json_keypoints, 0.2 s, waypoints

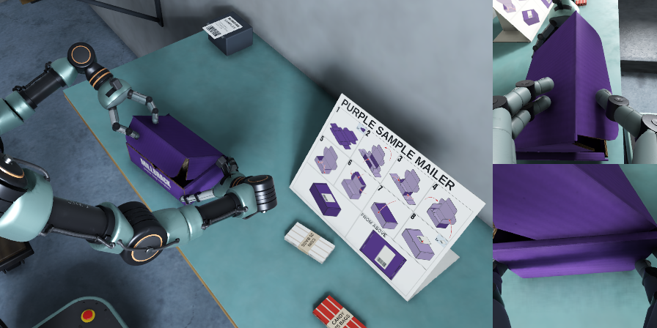R 544 -114 48, -6 83 -56, 100 7 0, 126, tips 0 -82 140, 12 86 139, -12 76 144. L 485 68 153, 16 -83 -54, -98 -8 -17, 48, tips 0 32 144, 12 -31 145, -12 -35 146. Base. Camera 63 -839 1150, 42 49 -77, 76 -65 0
{"right": {"points": [551.3, -213.2, 114.8, 471.6, -119.0, 47.7, 617.4, -108.9, 47.6], "thumb": [0.0, -82.1, 140.4], "index": [11.5, 86.0, 139.3], "middle": [-11.5, 75.8, 144.3]}, "left": {"points": [466.1, 167.9, 217.7, 452.0, 65.7, 147.6, 518.5, 71.2, 159.0], "thumb": [0.0, 31.9, 144.4], "index": [11.5, -31.0, 145.4], "middle": [-11.5, -35.0, 146.0]}, "base": [0.0, 0.0, 0.000]}

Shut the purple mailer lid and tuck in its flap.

{"right": {"points": [551.9, -212.1, 115.5, 471.2, -118.5, 48.5, 616.9, -107.2, 48.4], "thumb": [0.0, -56.1, 149.4], "index": [11.5, 55.0, 150.3], "middle": [-11.5, 60.8, 149.3]}, "left": {"points": [457.3, 166.9, 208.6, 453.9, 65.6, 136.2, 517.5, 70.8, 157.1], "thumb": [0.0, 32.9, 144.4], "index": [11.5, -32.0, 145.4], "middle": [-11.5, -37.0, 146.0]}, "base": [-0.1, 0.1, 0.000]}
